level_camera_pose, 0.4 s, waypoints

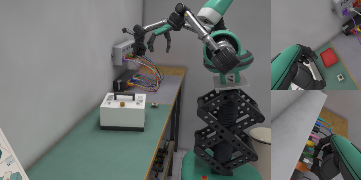R 1 356 1803, -23 97 2, 30 5 95, 0, tips 17 38 107, 22 53 109, 6 44 65, -10 42 58, -22 41 53. L 127 230 1406, 0 100 0, 98 0 -22, 61, tips 15 -9 125, 21 -85 126, 4 -85 125, -12 -86 122, -27 -87 110. Base. Camera 538, 0 30 95, 100 -1 0
R500589701477597502530505595000t500500500i500500500m500500500r500500500l500500500 L532558601500600500598500478061t500500500i500500500m500500500r500500500l500500500 B500500500

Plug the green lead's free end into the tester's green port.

R498589701474597502530506595000t501509495i499491494m500501498r500501499l500500499 L531558601500600500598500478061i500501500
